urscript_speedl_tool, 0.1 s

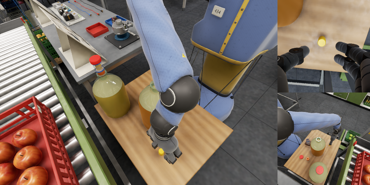R 30 597 162, 0 100 0, 66 0 -75, 55, tips 0 -43 177, 15 35 178, -15 35 178. Camera 708, -10 78 62, 99 12 0

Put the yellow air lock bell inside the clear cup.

speedl(in_tool([0.007, 0.003, 0.084, 0.00, 0.00, 0.00]), a=5)
rq_move(178)
set_thumb([0.000, 0.036, -0.020])
set_index([0.000, -0.077, -0.020])
set_middle([0.000, -0.077, -0.020])
